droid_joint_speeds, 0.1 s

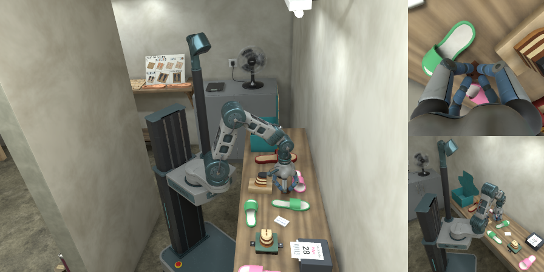R joints 4 -58 13 123 0 43 -72, 418 254 48, 1 2 -100, -59 81 1, 21, tips 0 -20 156, 16 0 158, 0 20 156, -26 0 158. Torso joints 582. Base. Camera 1125 -752 1073, -69 53 -50, 65 75 -11

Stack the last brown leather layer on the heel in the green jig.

[0.55, -0.12, -0.92, 0.79, 0.02, -0.51, 0.76, 0.96, 0.000, 0.000, 0.000, 0.000, 0.000, 0.000, 0.000, 0.000, 0.000, 0.000, 0.000, 0.000, 0.000, 0.000, 0.000, 0.00]
